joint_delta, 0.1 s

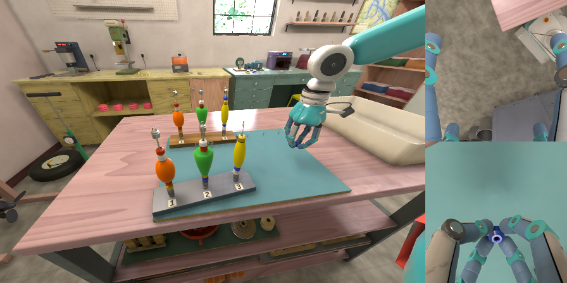R joints 32 89 -60 117 77 -63 -51, 320 -448 93, -1 0 -100, -2 100 0, 13, tips 0 -13 123, 14 0 123, 0 14 123, -13 0 123. L joints 88 60 -59 91 -79 107 -37, 476 258 404, 0 0 -100, 0 -100 0, 126, tips 0 73 123, 73 0 123, 0 -73 123, -73 0 123. Torso joints 588. Base. Head -32 34. Camera 151 -46 340, 70 -43 -57, -52 -85 0

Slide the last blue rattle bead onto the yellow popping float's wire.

R545500525559523435557497t500501500i498500499m500498499r503500499 B500500500 E500500
